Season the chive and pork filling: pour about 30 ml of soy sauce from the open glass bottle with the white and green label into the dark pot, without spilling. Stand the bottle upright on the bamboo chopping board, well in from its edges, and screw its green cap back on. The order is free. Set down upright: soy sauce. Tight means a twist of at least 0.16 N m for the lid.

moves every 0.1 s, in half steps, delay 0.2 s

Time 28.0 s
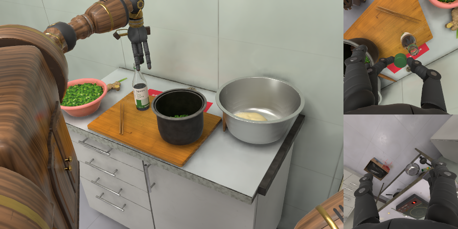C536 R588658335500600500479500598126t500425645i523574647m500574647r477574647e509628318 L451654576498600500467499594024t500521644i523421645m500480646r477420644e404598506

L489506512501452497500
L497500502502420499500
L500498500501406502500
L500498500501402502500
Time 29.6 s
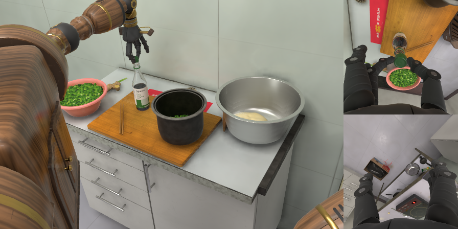C536 R588658335500600500479500598126t500425645i523574647m500574647r477574647e509628318 L448655580500600500486500401024t500521644i523421645m500480646r477420645e405599506

L498500501500402500500
L500500500500402500500
L500500500500400500500
L500498500502400499500
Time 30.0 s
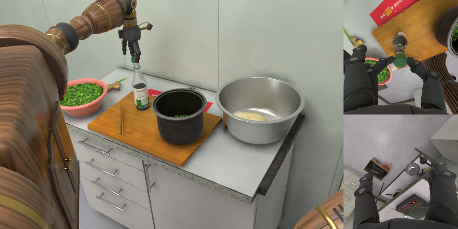C536 R588658335500600500479500598126t500425645i523574647m500574647r477574647e509628318 L448655580500600500558500418024t500521644i523421645m500480646r477420645e405599506

L499498498502402499500
L499498498500402500500
L500500500499402498500
L500500500500402500500
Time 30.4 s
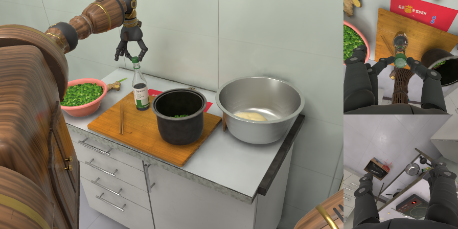C536 R588658335500600500479500598126t500425645i523574647m500574647r477574647e509628318 L448655580500600500598500482024t500521644i523421645m500480646r477420645e404598506

L500498500500404500500
L500498500500436500500
L497498499500476500500
L499500498
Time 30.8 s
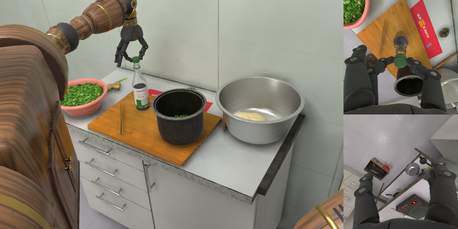C536 R588658335500600500479500598126t500425645i523574647m500574647r477574647e509628318 L448655580500600500589500545024t500521644i523421645m500480646r477420645e405599506

hold
hold
L498500504
L496502509
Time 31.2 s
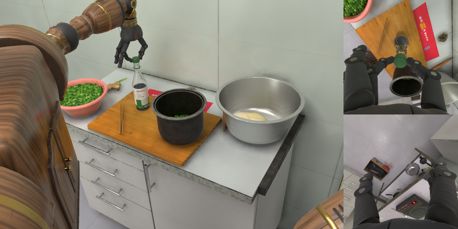C536 R588658335500600500479500598126t500425645i523574647m500574647r477574647e509628318 L448655580500600500588500547024t500521644i523421645m500480646r477420645e405599506

L496504509
L499504506
L499508503
L498510501
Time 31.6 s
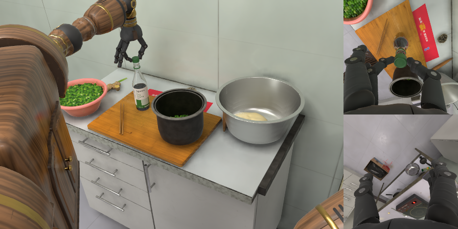C536 R588658335500600500479500598126t500425645i523574647m500574647r477574647e509628318 L447656582500600500588500547024t500521644i523421645m500480646r477420645e408600506

L500510500
L500510500
L500510500
L499510498
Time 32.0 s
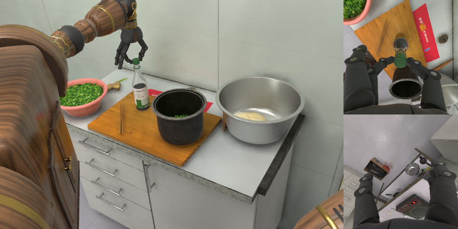C536 R588658335500600500479500598126t500425645i523574647m500574647r477574647e509628318 L447659582500600500589500547024t500521644i523421645m500480646r477420645e409601505

L499508498
L498508501
L500508500
L500508500
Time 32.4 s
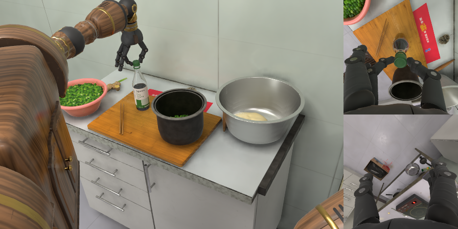C536 R588658335500600500479500598126t500425645i523574647m500574647r477574647e509628318 L447661582500600500588500547024t500521644i523421645m500480646r477420645e409602505

L500508500
L500510500
L498500501
hold
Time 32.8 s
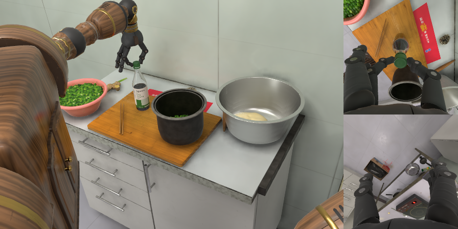C536 R588658335500600500479500598126t500425645i523574647m500574647r477574647e509628318 L447662582500600500589500547024t500522644i523421645m500480646r477420645e410603505

hold
L500500500
hold
hold
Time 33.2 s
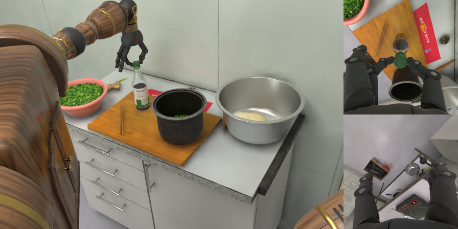C536 R588658335500600500479500598126t500425645i523574647m500574647r477574647e509628318 L447662582500600500589500547024t500522644i523421645m500480646r477420645e409603505

L498502501
L500508500
L500510500500510500500
L500512500500536500500
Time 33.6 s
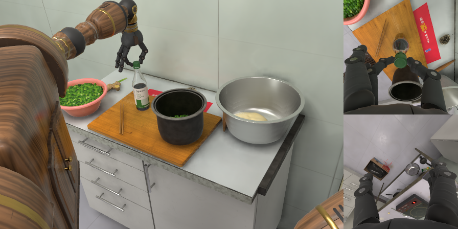C536 R588658335500600500479500598126t500425645i523574647m500574647r477574647e509628318 L447662582500600500589500547024t500522644i523421645m500480646r477420645e409603505

L501514502500560500500
L501514502500568500500
L501516502498570501500
L500516500498570501500
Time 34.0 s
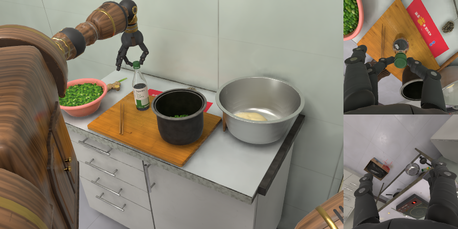C536 R588658335500600500479500598126t500425645i523574647m500574647r477574647e509628318 L448662582500600501599500510024t500522644i523421645m500480645r477420645e409603505

L502516499500570500500
L500516500500570500500
L500516500498568501500
L500516500498568501500
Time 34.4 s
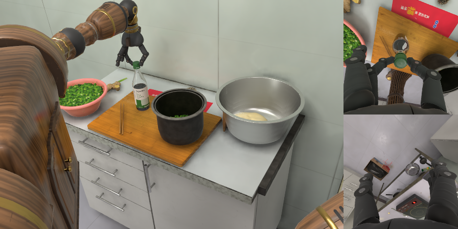C536 R588658335500600500479500598126t500425645i523574647m500574647r477574647e509628318 L448662582500600501591500458024t500522644i523421645m500480645r477420645e409603505

L500516500498570501500
L500516500498570501500
L499516498498570501500
L497516499498570501500
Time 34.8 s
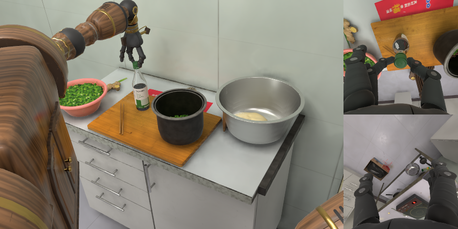C536 R588658335500600500479500598126t500425645i523574647m500574647r477574647e509628318 L448662581500600501557501418024t500522644i523421645m500480645r477420645e409603505

L497516499498570501500
L498518501498568501500
L498516501498568501500
L497516499498570501500
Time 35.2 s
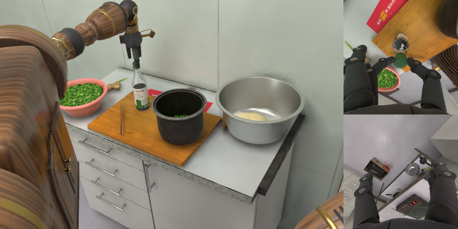C536 R588658335500600500479500598126t500425645i523574647m500574647r477574647e509628318 L448662581500600501508501400024t500522644i523421645m500480645r477420645e409603505

L496518500498570501500
L496518500498570501500
L498516501500570500500
L498516501498568501500
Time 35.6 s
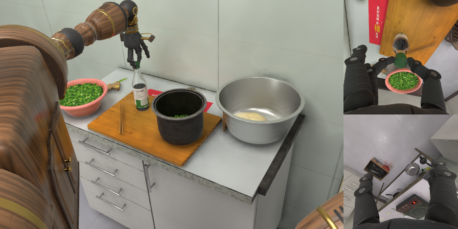C536 R588658335500600500479500598126t500425645i523574647m500574647r477574647e509628318 L448662581500600501456501410024t500522644i523421645m500480645r477420645e408603505

L497518502498568501500
L497518502498570501500
L497518502498570501500
L497518502498570501500
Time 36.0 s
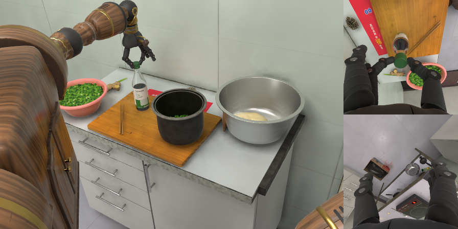C536 R588658335500600500479500598126t500425645i523574647m500574647r477574647e509628318 L448662580500600501417500444024t500522644i523421645m500480645r477420645e407603505

L497518502498570501500
L497518502498570501500
L497518502498568501500
L498518504498568501500
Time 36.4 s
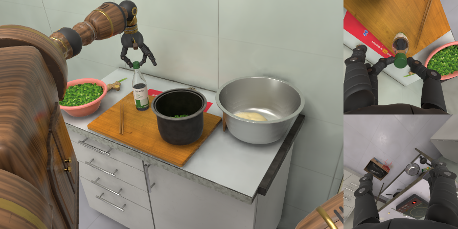C536 R588658335500600500479500598126t500425645i523574647m500574647r477574647e509628318 L447663580500600501400500494024t500521644i523421645m500480645r477420645e407602505

L498518504498570501500
L498518504498570501500
L498518504498570501500
L498518504498570501500
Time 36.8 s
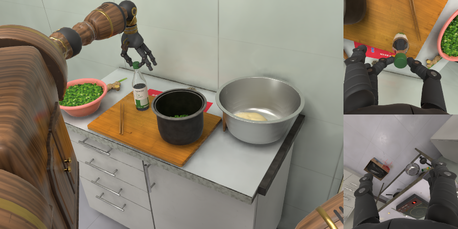C536 R588658335500600500479500598126t500425645i523574647m500574647r477574647e509628318 L447663580500600501411499545024t500521644i523421645m500480645r477420645e407603505

L499516506498568501500
L499518506498568501500
L500518504500570500500
L501518502500570500500
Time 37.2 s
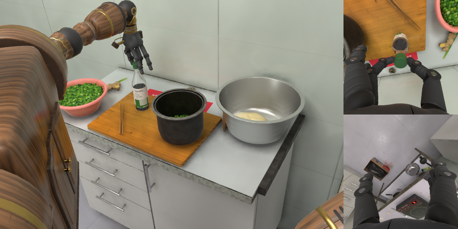C536 R588658335500600500479500598126t500425645i523574647m500574647r477574647e509628318 L447663581500600501445499584024t500522644i523421645m500480645r477420645e408603505

L501518502498570501500
L501518502498570501500
L503518501498570501500
L501518502499570503500
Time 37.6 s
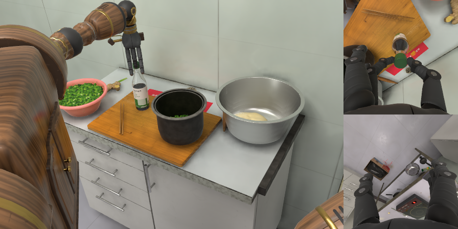C536 R588658335500600500479500598126t500425645i523574647m500574647r477574647e509628318 L447663581500600501495499600024t500522644i523421645m500480645r477420645e408603505

L501518502498550501500
L501518502498522501500
hold
hold
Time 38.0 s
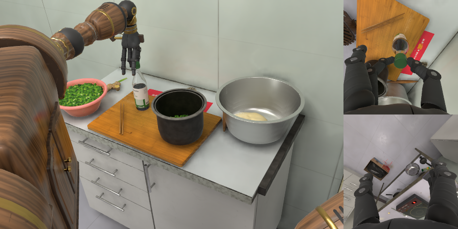C536 R588658335500600500479500598126t500425645i523574647m500574647r477574647e509628318 L447663581500600501529499596024t500522644i523421645m500480645r477420645e409603505

L501510502t500485495m500522492
L501502502t500497499m500506499
Lt500501500m500499500
L500504500t500502500m500498500
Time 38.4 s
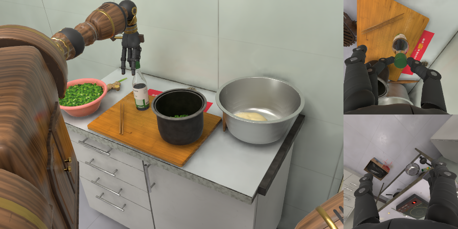C536 R588658335500600500479500598126t500425645i523574647m500574647r477574647e509628318 L447662582499600501530500595025t500522644i523421645m500479646r477420645e409603505

Lt500503500m500498500
Lt500506500i500497499m500496500r500497499
Lt500510500i500487493m500491500r500488493
Li500487492r500488492
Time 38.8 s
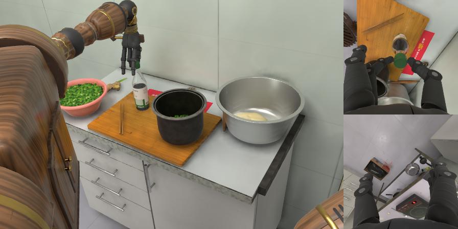C536 R588658335500600500479500598126t500425645i523574647m500574647r477574647e509628318 L447663582499600500530500595032t500526644i523420645m500476646r477419644e408603505

Li500490493r500490493
Li500490492m500498501r500489492
Li500488490r500490492
L500498500i500489491r500493494
